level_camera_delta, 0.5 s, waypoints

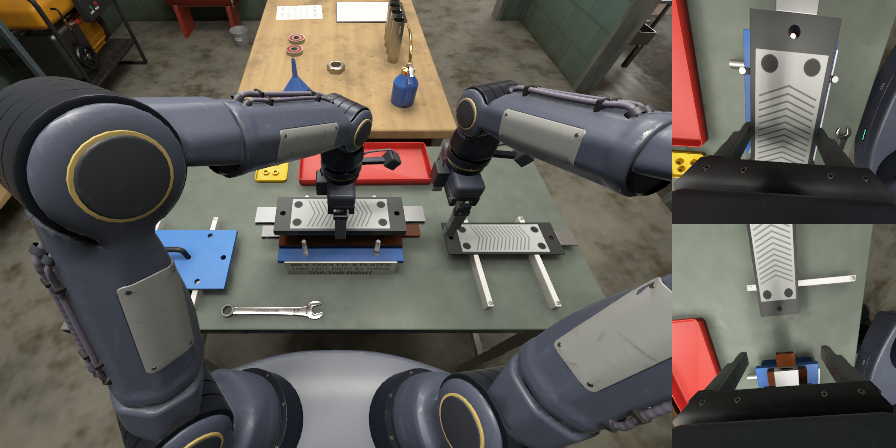R 216 481 375, 0 100 -1, 0 -1 -100, 104. L 8 503 375, 0 100 0, 0 0 -100, 88. Base. Head 0 55. Camera 1453, 0 82 57, 100 0 0

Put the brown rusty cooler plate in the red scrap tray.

R496500500 L398470495500500500490 B500500500
